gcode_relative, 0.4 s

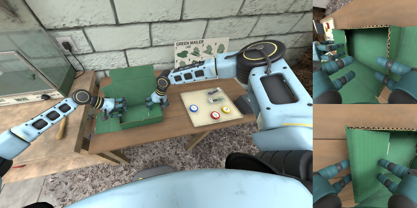R 479 -86 57, 0 22 -98, -1 98 22, 55, tips 19 -35 118, 19 36 118, -19 35 118, -19 -35 118. L 476 92 84, 2 -69 -72, 0 72 -69, 41, tips 19 29 113, 19 -29 113, -19 -29 113, -19 29 113. Base. Head -12 54. Camera 121 -16 593, 57 -12 -81, -21 -98 0

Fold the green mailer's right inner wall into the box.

T1 G91 G1 X0.2 Y-0.7 Z-8.9 A-9.1 B-0.2 C0.0 S54.0
T1 M100 (index) 0.0 0.3 -1.1
T2 G91 G1 X0.1 Y0.3 Z-0.1 A0.0 B0.0 C0.0 S42.9
